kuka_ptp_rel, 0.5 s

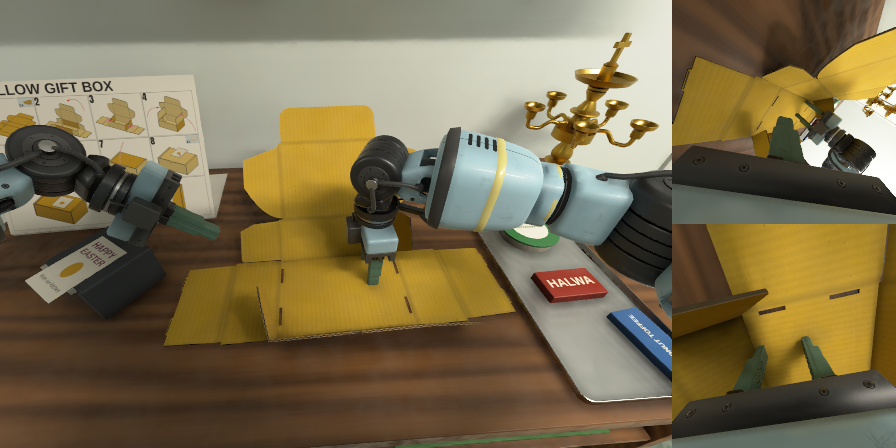R joints 118 27 -90 88 -94 89 -27, 559 -125 15, 0 0 -100, -100 3 0, 49. L joints 125 45 -96 84 -45 59 -135, 589 139 110, 1 -75 -66, 32 -63 71, 0. Torso joints 342. Base. Head -8 41. Camera 216 -12 430, 74 -11 -66, -14 -99 0

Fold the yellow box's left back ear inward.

R: PTP_REL {A1 0.28, A2 0.06, A3 0.14, A4 0.13, A5 0.12, A6 0.21, A7 0.05}
R: GRIP(48.8)
L: PTP_REL {A1 -7.01, A2 -12.00, A3 1.28, A4 -25.77, A5 6.45, A6 5.24, A7 -10.74}
SET_torso({t1 -2.2})
